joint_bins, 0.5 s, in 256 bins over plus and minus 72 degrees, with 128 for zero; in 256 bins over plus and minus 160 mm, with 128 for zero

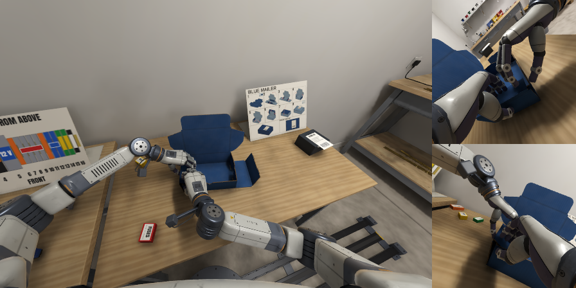R joints 24 14 -75 115 -34 -64 80, 438 125 84, 47 42 -77, 82 13 56, 26, tips 15 26 124, 21 67 125, 4 67 125, -12 68 122, -27 70 109. L joints 45 50 -58 97 102 -55 -56, 504 138 64, 4 -22 -97, -13 97 -22, 42, tips 16 -19 125, 21 -75 126, 4 -77 125, -13 -73 122, -28 -72 109. Torso joints 681. Base. Head 0 45. Camera 130 0 616, 71 0 -71, 0 -100 0

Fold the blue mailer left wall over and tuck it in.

128 128 128 128 128 128 128 68 128 128 128 128 128 128 128 128 128 128 128 128 128 128 128 130 127 126 128 123 126 132 112 128 129 128 127 127 128 128 128 128 128 125 128 128 125 128 128 128 128 128 128 128
